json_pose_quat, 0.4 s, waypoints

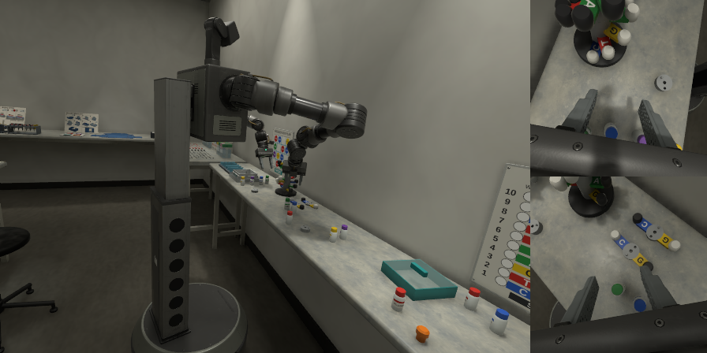R 446 -137 145, 37 38 -85, 72 -70 0, 58. L 550 240 135, -6 -54 -84, -99 11 -1, 58. Base. Camera -413 -1085 467, 57 79 -24, 82 -56 9
{"right": {"position": [0.446, -0.137, 0.145], "rotation": [0.109, -0.885, -0.375, -0.255], "gripper": 0.058}, "left": {"position": [0.550, 0.240, 0.135], "rotation": [0.208, 0.639, -0.716, 0.189], "gripper": 0.058}, "base": [0.000, 0.000, 0.000]}

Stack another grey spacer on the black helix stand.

{"right": {"position": [0.389, -0.272, 0.095], "rotation": [0.121, -0.880, -0.334, -0.317]}}
